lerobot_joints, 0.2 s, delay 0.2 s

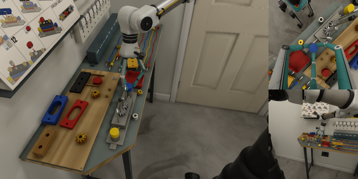R joints 60 67 -82 114 81 -66 30, 482 -279 63, 1 25 -97, 96 27 8, 30, tips 0 -21 198, 21 9 199, -17 11 198. Torso joints 503. Base. Camera 314 303 663, 17 -67 -72, -98 -21 -3
{"j1.pos": 60.2, "j2.pos": 66.6, "j3.pos": -82.2, "j4.pos": 114.3, "j5.pos": 80.5, "j6.pos": -65.8, "j7.pos": 29.7, "grip.pos": 17, "thumb_x.pos": 0.0, "thumb_y.pos": -21.1, "thumb_z.pos": 197.8, "index_x.pos": 20.7, "index_y.pos": 9.1, "index_z.pos": 199.5, "middle_x.pos": -16.6, "middle_y.pos": 11.4, "middle_z.pos": 197.6, "t1.pos": 503.4, "forward.pos": 0.0, "left.pos": 0.0, "turn_left.pos": 0.0}

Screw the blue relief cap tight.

{"j1.pos": 60.1, "j2.pos": 66.4, "j3.pos": -81.9, "j4.pos": 113.8, "j5.pos": 81.1, "j6.pos": -66.2, "j7.pos": 33.7, "grip.pos": 9, "thumb_x.pos": 0.0, "thumb_y.pos": -8.0, "thumb_z.pos": 194.3, "index_x.pos": -7.2, "index_y.pos": 3.0, "index_z.pos": 189.5, "middle_x.pos": -3.6, "middle_y.pos": -3.6, "middle_z.pos": 192.6, "t1.pos": 503.3, "forward.pos": 0.0, "left.pos": 0.1, "turn_left.pos": 0.0}
